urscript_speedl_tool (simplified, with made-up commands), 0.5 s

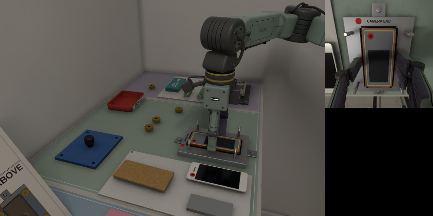R 119 349 513, 0 100 0, 35 0 94, 67. Camera 1204, -1 46 89, 100 3 0

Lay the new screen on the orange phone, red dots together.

speedl(in_tool([-0.012, -0.029, -0.064, 0.00, 0.11, 0.00]), a=5)
rq_move(113)
